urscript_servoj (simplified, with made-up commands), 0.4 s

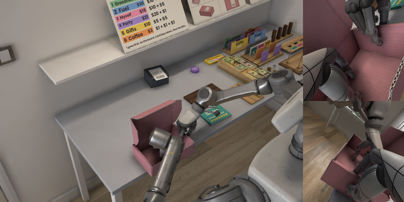R joints 62 49 -86 75 -42 41 96, 620 -105 47, 0 17 -99, 4 99 17, 3, tips 17 40 132, 21 69 135, 7 48 68, -11 46 61. L joints 34 20 -45 98 23 -71 27, 643 21 19, 1 -1 -100, -85 53 -1, 20, tips 14 -25 134, 16 -76 135, 7 -47 80, -11 -43 71. Torso joints 704. Base. Camera -199 664 1198, 63 -45 -63, -60 -80 -3
right: servoj([1.0788, 0.8564, -1.4957, 1.3024, -0.7331, 0.7231, 1.6693])
right: rq_move(249)
right: set_thumb([0.017, 0.040, 0.132])
right: set_index([0.021, 0.069, 0.135])
right: set_middle([0.007, 0.048, 0.068])
right: set_ring([-0.011, 0.046, 0.061])
left: servoj([0.6010, 0.3454, -0.7910, 1.7148, 0.4070, -1.2333, 0.4630])
left: rq_move(205)
left: set_thumb([0.014, -0.025, 0.134])
left: set_index([0.016, -0.076, 0.135])
left: set_middle([0.007, -0.047, 0.080])
left: set_ring([-0.011, -0.043, 0.071])
set_torso([0.704])
set_base([0.000, 0.000, 0.0000])

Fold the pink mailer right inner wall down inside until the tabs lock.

right: servoj([1.0254, 0.8658, -1.4307, 1.2944, -0.6756, 0.7481, 1.5921])
right: rq_move(255)
right: set_thumb([0.022, 0.068, 0.119])
right: set_index([0.022, 0.038, 0.121])
right: set_ring([-0.011, 0.047, 0.061])
left: servoj([0.5764, 0.3438, -0.8035, 1.6836, 0.3909, -1.1942, 0.4559])
left: rq_move(178)
left: set_thumb([0.013, -0.017, 0.135])
left: set_index([0.015, -0.080, 0.136])
left: set_ring([-0.011, -0.043, 0.072])
set_torso([0.703])
